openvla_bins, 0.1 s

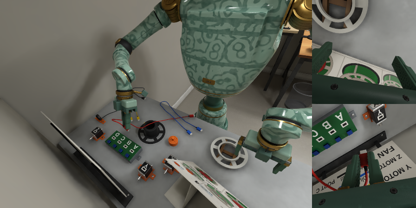R -126 91 627, -1 96 29, 61 23 -76, 15. L 353 200 522, 13 72 68, 79 34 -51, 110. Base. Camera 697, -13 -72 -68

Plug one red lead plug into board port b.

125 141 144 129 115 133 0 128 128 128 128 128 128 255 128 128 128
